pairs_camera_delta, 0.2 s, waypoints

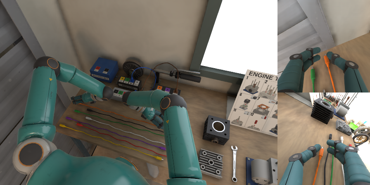R 145 159 936, 82 55 18, -10 44 -89, 15, tips 0 -16 145, 12 16 146, -12 16 146. L -354 33 1047, -82 12 56, 49 -35 80, 16, tips 0 16 145, 12 -16 147, -12 -16 147. Base. Camera 1685, -2 -61 -79

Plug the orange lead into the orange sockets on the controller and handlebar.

R: position x=-4 y=+12 z=+13 rotation rx=+0.3 ry=-0.1 rz=+0.3 grip=+1 thumb thumb_x=+0 thumb_y=-1 thumb_z=+1 index index_x=+0 index_y=+1 index_z=+0 middle middle_x=+0 middle_y=+0 middle_z=+0 | L: position x=+4 y=+13 z=+11 rotation rx=-0.2 ry=+0.1 rz=-0.7 grip=+1 thumb thumb_x=+0 thumb_y=+1 thumb_z=+0 index index_x=+0 index_y=-1 index_z=+0 middle middle_x=+0 middle_y=-1 middle_z=+0 | base forward=-1 left=+0 turn_left=+0.0
